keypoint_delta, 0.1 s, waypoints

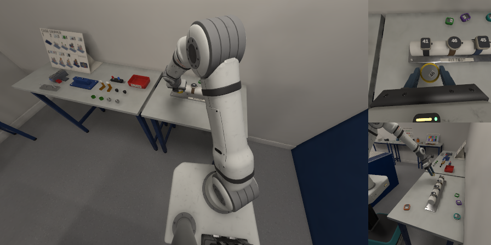R -30 554 636, 14 85 51, 98 -4 -20, 50. Camera 679, 0 83 56, 100 0 0

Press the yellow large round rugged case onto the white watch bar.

R491495513553496502517495483
